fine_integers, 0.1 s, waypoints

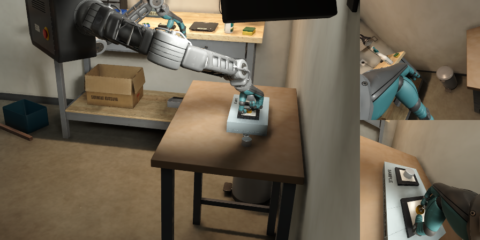R 516 -494 55, -1 0 -100, 100 1 -1, 15, tips 17 26 106, 17 69 108, 7 43 74, -10 40 66. L 632 188 187, 0 0 -100, -100 0 0, 96, tips 15 12 123, 21 -106 124, 4 -106 125, -13 -107 122. Base. Camera -580 -1599 740, 52 74 -42, 82 -57 1
51552,-49441,5522,-22099,-22241,168,1543,1687,2554,10629,1740,6862,10755,665,4332,7368,-984,4013,6561,63160,18756,18703,22214,-22214,0,9600,1503,1198,12309,2112,-10566,12424,398,-10619,12530,-1257,-10691,12154,0,0,0

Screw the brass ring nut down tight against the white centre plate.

51495,-49385,5438,-22107,-22224,171,776,1685,3052,10629,1740,6366,10755,666,4334,7380,-983,3992,6493,63161,18770,18707,22216,-22217,-1,9600,1503,1198,12309,2112,-10565,12424,398,-10619,12530,-1256,-10691,12154,23,-46,8
